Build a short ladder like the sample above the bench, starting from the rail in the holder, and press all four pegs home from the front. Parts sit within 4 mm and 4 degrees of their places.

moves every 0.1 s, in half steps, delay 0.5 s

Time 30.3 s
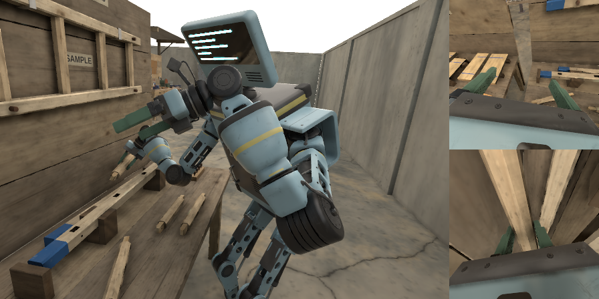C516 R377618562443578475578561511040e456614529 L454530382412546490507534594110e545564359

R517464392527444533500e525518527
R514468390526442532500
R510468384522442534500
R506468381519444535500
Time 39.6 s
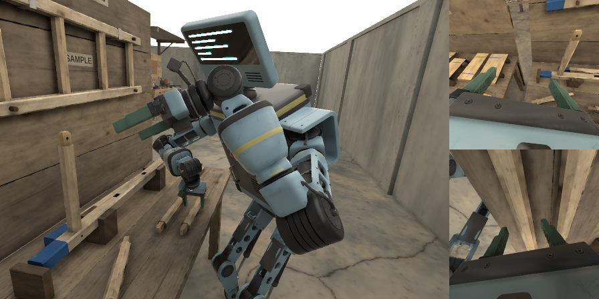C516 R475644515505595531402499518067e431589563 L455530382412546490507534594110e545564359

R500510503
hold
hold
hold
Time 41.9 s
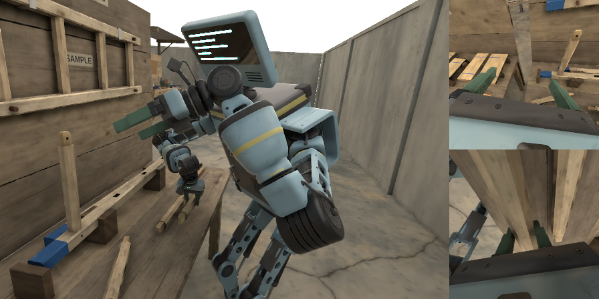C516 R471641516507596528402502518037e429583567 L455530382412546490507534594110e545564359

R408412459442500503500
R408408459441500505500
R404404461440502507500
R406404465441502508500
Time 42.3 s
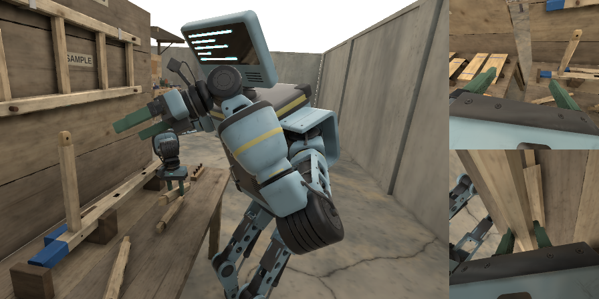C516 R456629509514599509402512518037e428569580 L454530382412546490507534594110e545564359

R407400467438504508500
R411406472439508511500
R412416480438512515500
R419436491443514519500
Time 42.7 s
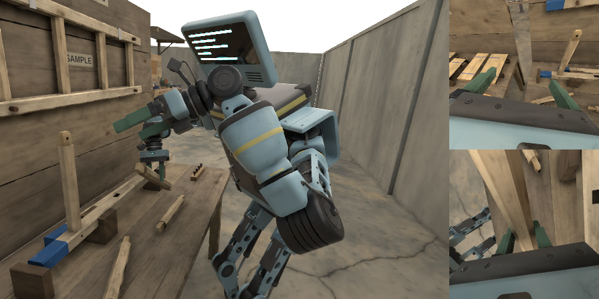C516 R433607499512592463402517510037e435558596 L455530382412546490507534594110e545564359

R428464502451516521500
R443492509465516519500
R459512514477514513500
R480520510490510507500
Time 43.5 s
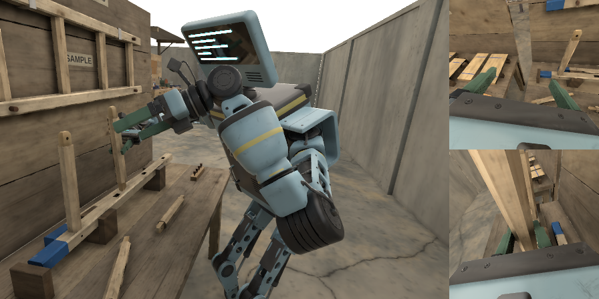C516 R398578492488537408401502514037e445553608 L455530382412546490507534594110e545564359

R500500500
hold
hold
hold
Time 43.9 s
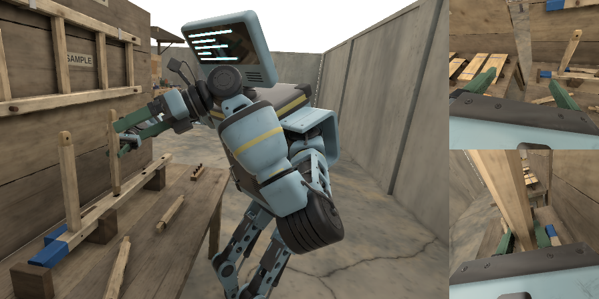C516 R395582494483532407402500518037e446554609 L455530382412546490507534594110e545564359

R502500501
R500504503497500500500
R498506503
R498510503
R499510502
R500512500
R500510500
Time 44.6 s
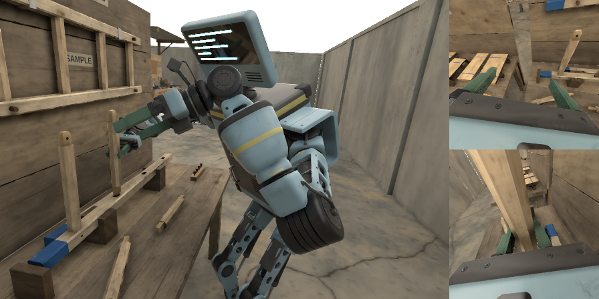C516 R395582494483532407402500518037e446554608 L454530382412546490507534594110e545564359

R500510500
R500510500
R501512498
R500512500
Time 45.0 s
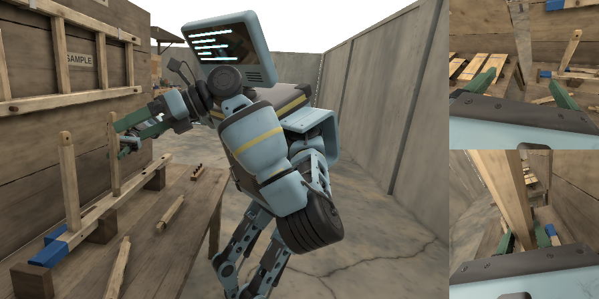C516 R395584494483531407402500518037e447554609 L454530382412546490507534594110e545564359

R500510500
R500510500
R500512500
R500512500
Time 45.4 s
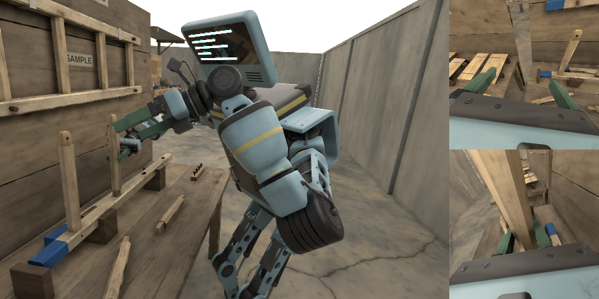C516 R395587494483531407402500518037e446555608 L454530382412546490507534594110e545564359

R500510500
R501510498
R501512498
R500512500
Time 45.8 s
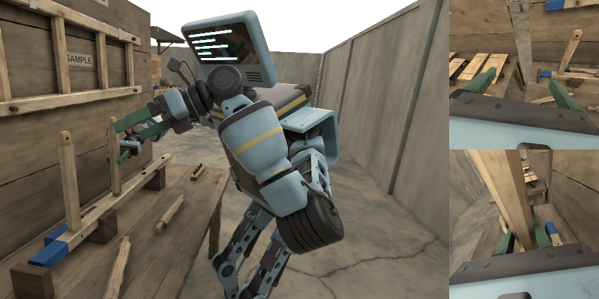C516 R395589494483531407402500518037e446556608 L455530382412546490507534594110e545564359

R500510500
R500510500
R500510500
R500506500
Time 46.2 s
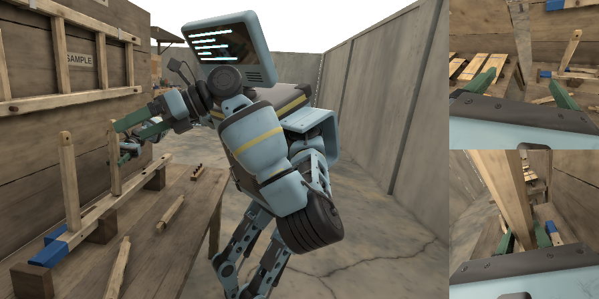C516 R395592494483531407402500518037e446558608 L455530382412546490507534594110e545564359

hold
hold
R502506501500500500530
R500506503
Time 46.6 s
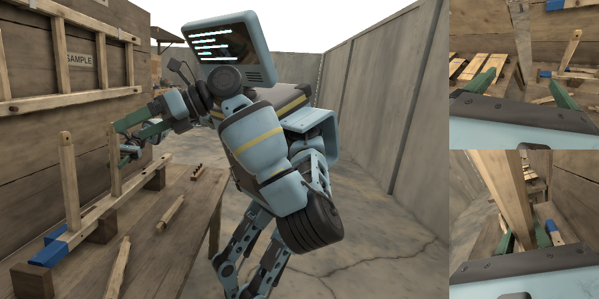C516 R395594494483531407402500518037e446559607 L455530382412546490507534594110e545564359

R499500504
R501498506
R503498510
R502496514
R503496522501498498500
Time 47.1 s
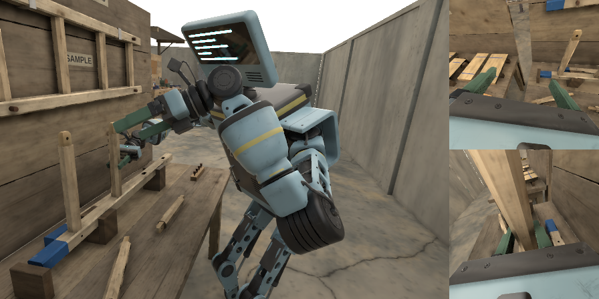C516 R395594494483531407402500518044e446559608 L455530382412546490507534594110e545564359

R507502530502496497500
R512518540504490491500
R520540546509484484500
R538566539519474479500
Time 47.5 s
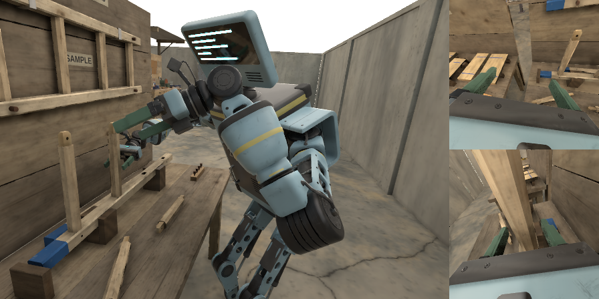C516 R395594496483531407402500518067e447558608 L455530382412546490507534594110e545564359

R556582525525466477500
R576582503530466480500
R589574482533468487500
R592558455527474498500
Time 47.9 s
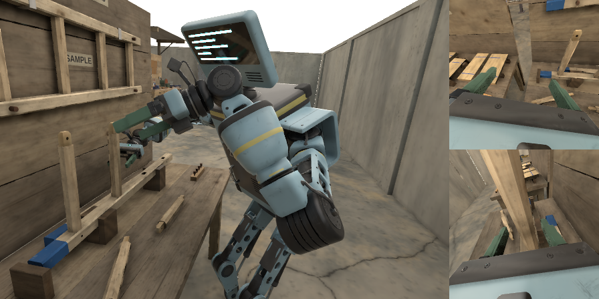C516 R397595502487533407401502514067e449555611 L455530382412546490507534594110e545564359

R585544432521480509500
R571538411515486514500e466546452
R555538399511490516500
R537538390508492516500
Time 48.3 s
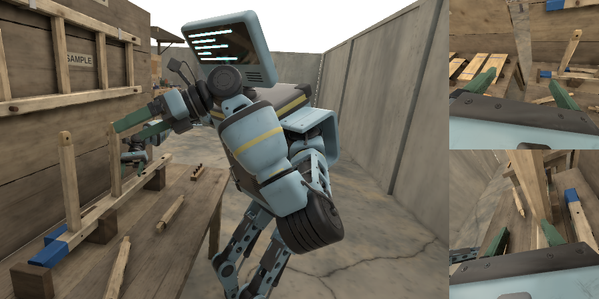C516 R408611507513549414402517495067e448558609 L454530382412546490507534594110e545564359

R525538385509494514500
R512536383513496515500
R503534381518496516500
R493532381522498514500
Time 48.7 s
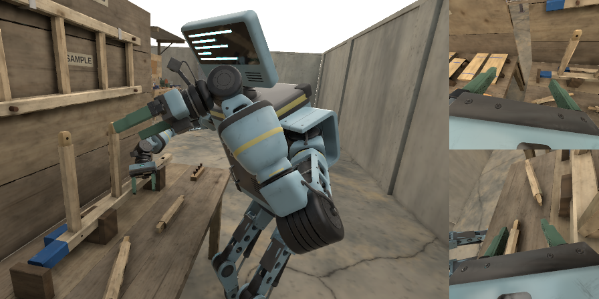C516 R426622494524563426403516482067e443567602 L455530382412546490507534594110e545564359

R484530382526500512500
R480530384529502512500
R480532389530502513500e492492340
R483532401529504512500
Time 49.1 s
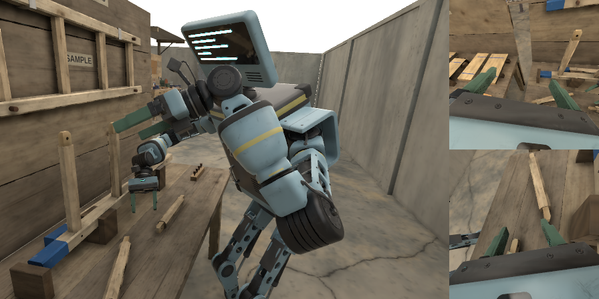C516 R432630469521571432403507478067e434581581 L455530382412546490507534594110e545564359

R486530419524506508500
R491524443518504506500
R496516466511502506500
R497508485
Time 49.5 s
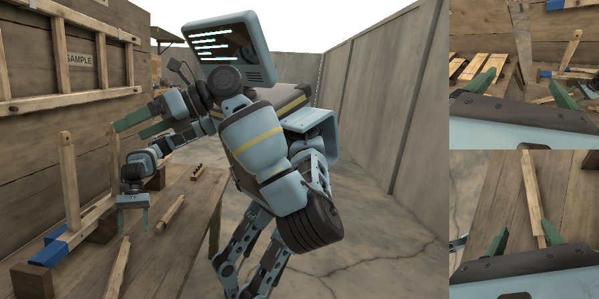C516 R429637444514583446402503478067e428587550 L454530382412546490507534594110e545563359

hold
R500500500
hold
hold
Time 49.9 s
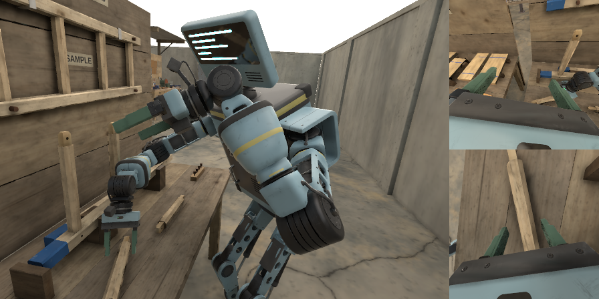C516 R426643426508592462402500481067e431585523 L455530382412546490507534594110e545564359

R502506497
R503514492
R505526486
R504534485
R504538485
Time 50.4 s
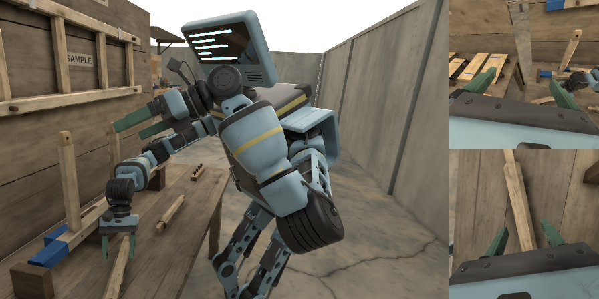C516 R425644424506593464402499482067e432584520 L455530382412546490507534594110e545564359

R502534484
R503528487
R502520491
hold
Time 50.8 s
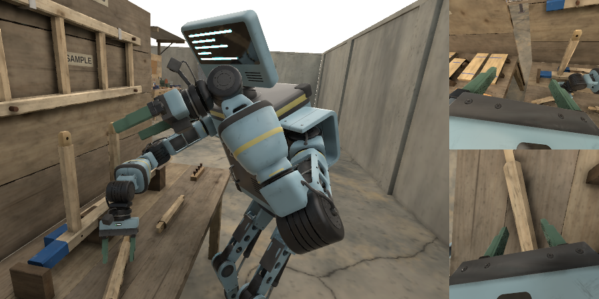C516 R426647422506593464402499481067e433585518 L455530382412546490507534594110e545564359

hold
hold
hold
R500500500500500500460
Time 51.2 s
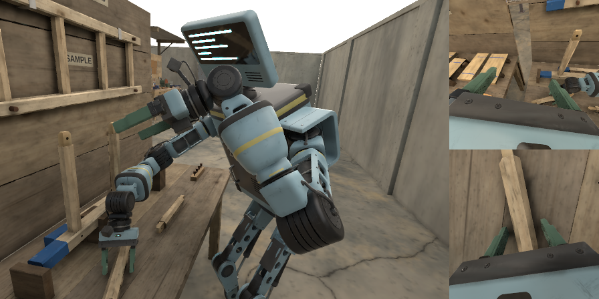C516 R426654419506593464402499481067e437588513 L455530382412546490507534594110e545564359

R500500500500500500460
R500500500500500500460
R500500500500500500460
R500500500500500500490
R500500500500500500490
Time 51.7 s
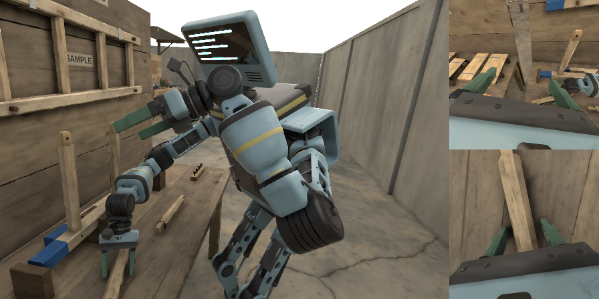C516 R427655419506593464402499481067e437589513 L455530382412546490507534594110e545564359

R500500500500500500490
R500494500
R500486500
R498472499
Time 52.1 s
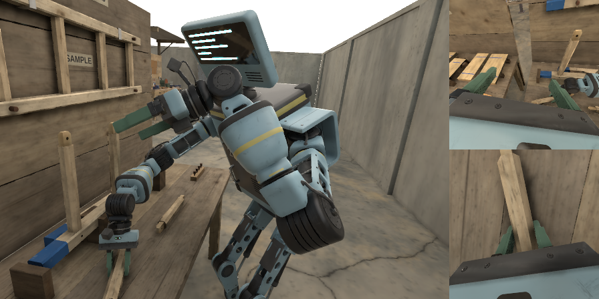C516 R427655419506593464402499481037e437589513 L455530382412546490507534594110e545564359

R500460500
R505446506497498498500e478478519
R509438514492498494500e472480534
R515432529486494489500
R526432545479490484500
R534426561469486481500
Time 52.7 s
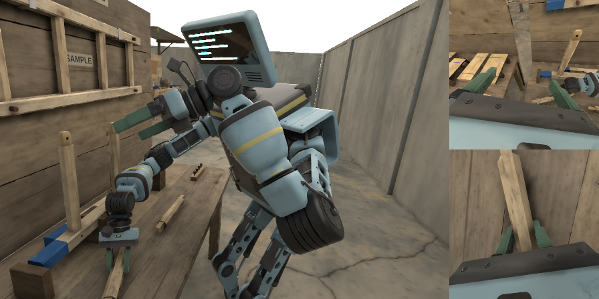C516 R426653419506593464402499482037e436588513 L454530382412546490507534594110e545564359

R541426574463484479500
R545422582460484480500
R547422586462486481500
R547424586462486484500
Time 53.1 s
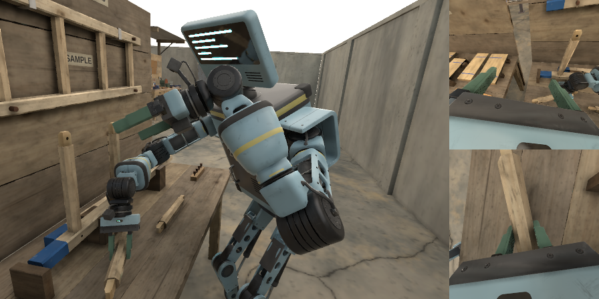C516 R428640422510591459402502480037e431584521 L455530382412546490507533594110e545564359

R545426582464488485500e520494619
R538434572468492486500e522488600
R531446559474494491500
R521462541482494494500
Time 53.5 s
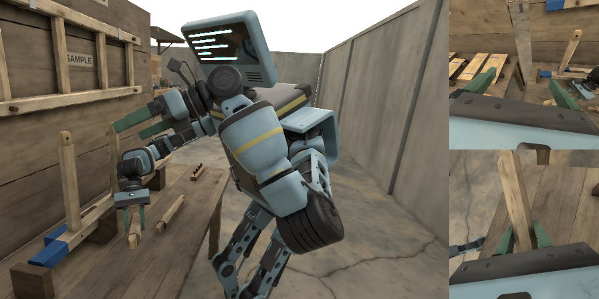C516 R437624437527575440406508468037e428587546 L454530382412546490507534594110e545564359

R515476527488496496500
R507490513
hold
hold
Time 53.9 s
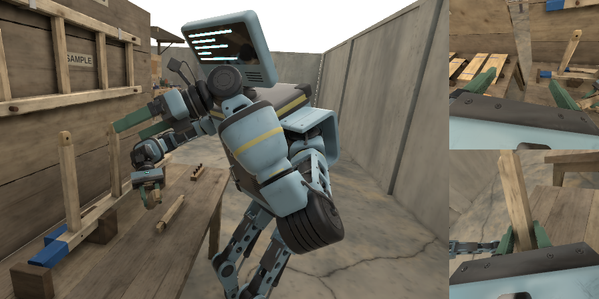C516 R446609454539554426409508459037e432586571 L455530382412546490507534594110e545564359

R498500499
hold
hold
B500500499
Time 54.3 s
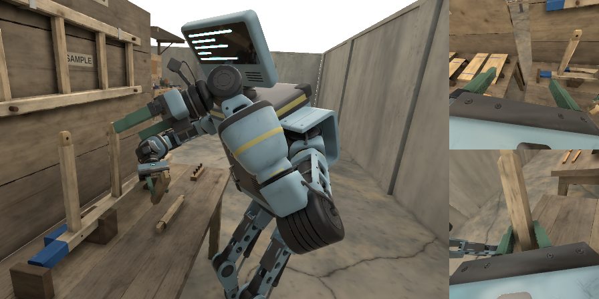C516 R450603460543546422411507455037e435585579 L455530382412546490507534594110e546564359

B501499494
B503499483
B506498471
B508496459
B510495448
B511494439
B512493433
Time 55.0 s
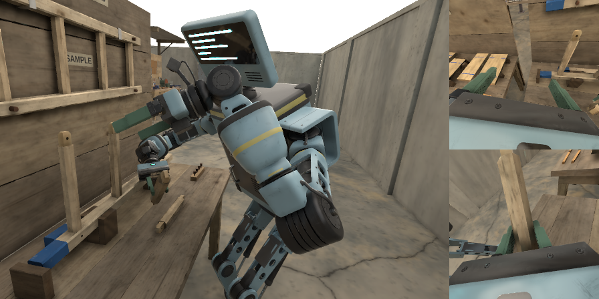C516 R449603461542546422411507456037e435585580 L454530382412546490507534594110e544563359

B514493427
B514493423
B514492422
B514492422
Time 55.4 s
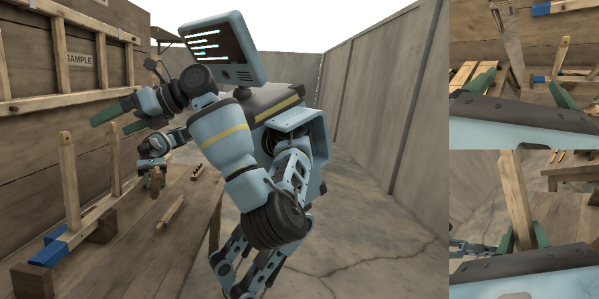C516 R442603472533546417406507466037e442585592 L437530393411546501518533592110e525564360

B514493425
B513493429
B512494437
B510495445
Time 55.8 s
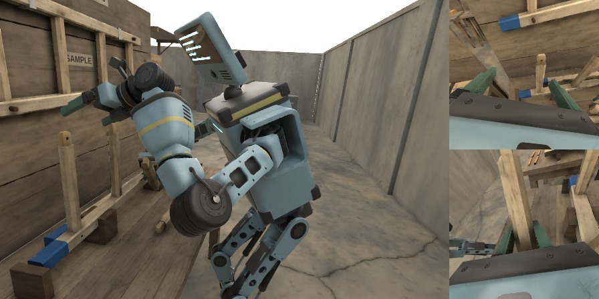C516 R432603495514546412401507487037e457585612 L411530419413546520537533587110e489563368

B509496454
B507496464
B504498477
B502499490
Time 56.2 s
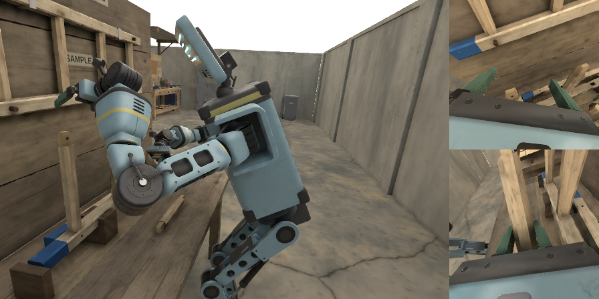C516 R427603520494546411401507510037e478585629 L389530452420546538556533576110e454563384

hold
hold
hold
hold
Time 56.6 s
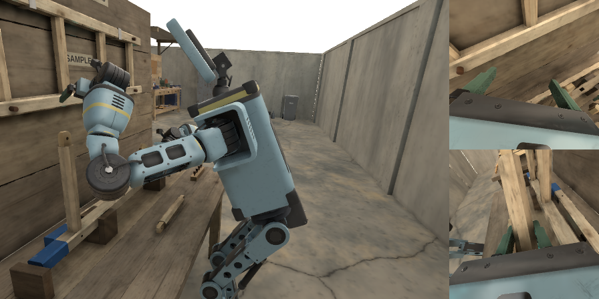C516 R427603536483546413403507523037e493585637 L380530472426546549565534568110e434563398

R499498502499504494500
R496494502498508486500
R492490504495514476500
R488486506494522465500
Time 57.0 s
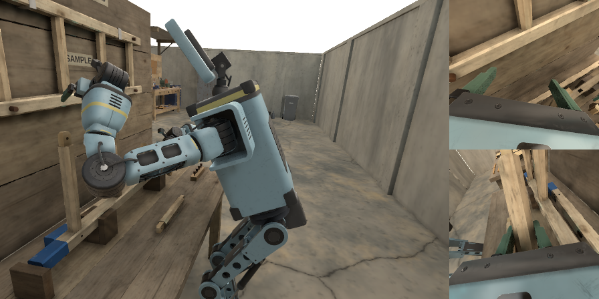C516 R427603539480546413404507525037e495585638 L379530477427546551567534566110e432563400

R486482509492528454500
R483478509490532447500
R481476511489534441500
R481474511489534441500
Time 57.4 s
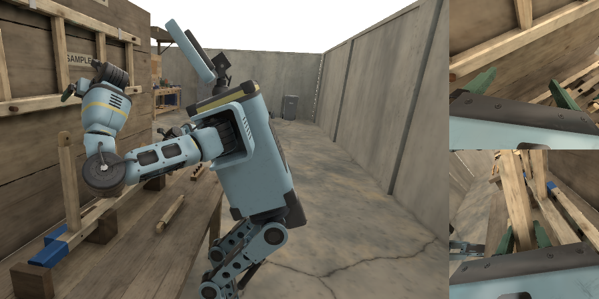C516 R427603539480546414405512528037e494584638 L379530477427546551567534566110e432564400

R481472511487534442500
R483472509487534442500e486476505
R484474511485534441500e486476505
R484476511485532441500
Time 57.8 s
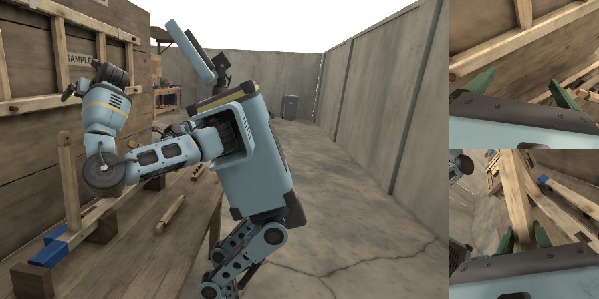C516 R424600541478548415417537542037e492582639 L379530477427546551567534566110e432564400

R484478511485532441500
R483476509485532441500
R486478509484532442500
R486476509482532441500
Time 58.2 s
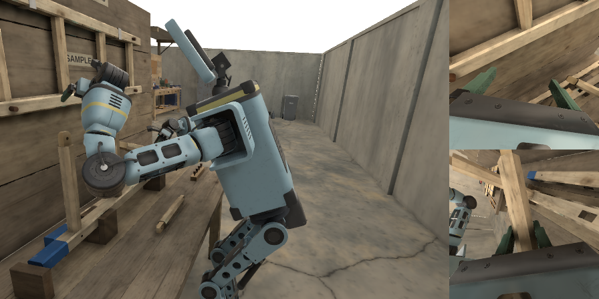C516 R420594543477550416459573555037e489577640 L379530477427546551567534566110e432563400

R484470511482530441500
R484468511482530441500e489476501
R484468511483530439500
R483468512481528440500
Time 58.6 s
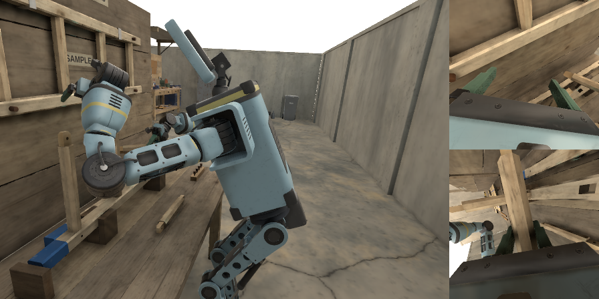C516 R416589546478550416509587549037e487574640 L379530477427546551567534566110e432564400

R484472511481526440500
R483476512481526440500
R486486512482526438500
R486496512482526441500
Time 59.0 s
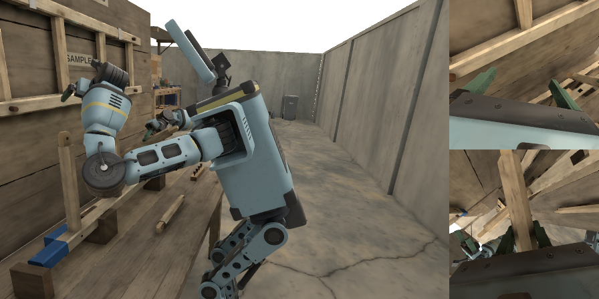C516 R413583548480548414555578530037e484570640 L379530477427546551567534566110e432564400

R487508510485524448500
R488516509488520456500
R492522504492512468500e498500499
R493524502495508481500
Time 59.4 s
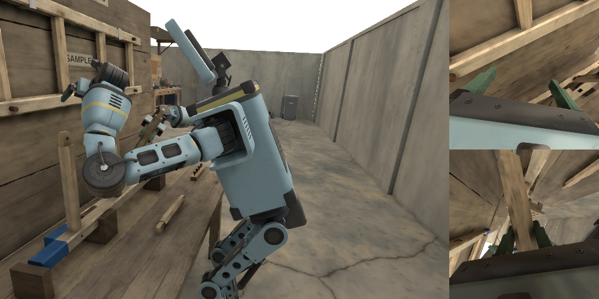C516 R409577550483544412588548506037e482567640 L379530477427546551567534566110e432563400

R497520500497504490500
R500516500
hold
R500502500500500500500
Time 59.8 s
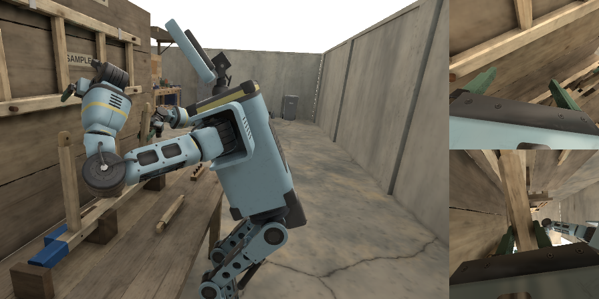C516 R407578553483540410599510486037e482567640 L379530477427546551567534566110e432563400

hold
hold
R500500503
R499502504
